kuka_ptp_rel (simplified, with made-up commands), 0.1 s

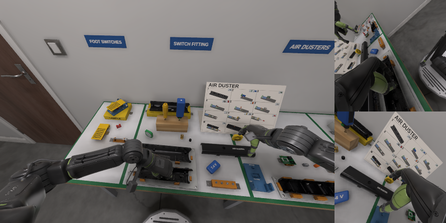R joints 36 78 -50 127 44 -62 56, 425 -322 145, 1 -1 -100, 100 -3 1, 88, tips 15 -5 124, 23 99 126, 6 98 125, -10 40 66, -21 39 60. L joints 36 41 -68 122 60 -61 -22, 292 37 39, 2 1 -100, 1 100 1, 9, tips 15 -29 124, 15 -61 125, 7 -45 62, -10 -43 56, -22 -41 51. Torso joints 465. Base. Camera 103 5 637, 71 5 -70, 7 -100 0

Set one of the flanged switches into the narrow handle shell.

L: PTP_REL {A1 -0.26, A2 0.19, A3 0.11, A4 0.31, A5 -0.63, A6 0.14, A7 0.58}
L: GRIP(0.0)
